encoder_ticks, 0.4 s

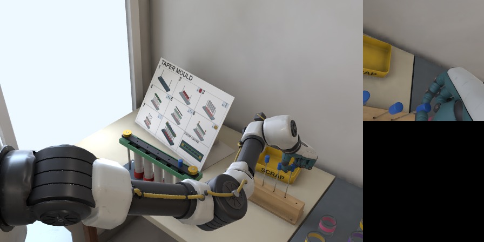R joints 23 53 55 23 -61 45, 403 -752 959, 0 0 -100, 41 -91 0, 2, tips 18 34 106, 18 59 108, 7 44 65, -10 41 58, -21 40 52. Torso joints 431. Base. Camera -426 -314 1729, 82 -10 -56, -11 -99 1
2307,2656,2670,2307,1349,2557,2,18,34,106,18,59,108,7,44,65,-10,41,58,-21,40,52,431,0,0,2048

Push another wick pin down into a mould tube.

2277,2775,2813,2443,1250,2521,0,18,38,103,19,53,105,7,45,63,-10,43,56,-21,41,51,431,0,0,2048
